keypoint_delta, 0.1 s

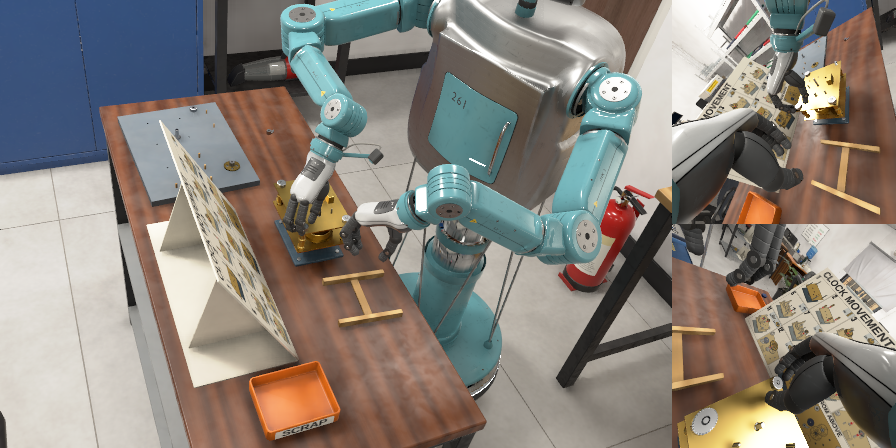R 52 920 982, -3 100 -4, -58 -5 -81, 27, tips 16 25 125, 24 67 125, 6 67 125. L 168 861 864, 0 100 0, 92 0 -39, 33, tips 16 -23 124, 21 -71 126, 4 -71 126. Base. Camera 1892, 8 68 73, 99 -12 0

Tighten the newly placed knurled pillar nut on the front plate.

R493480510503500505499500497t499500500i500501500m500500499 L500500500504500498496500502t500501500i500500500m500500500
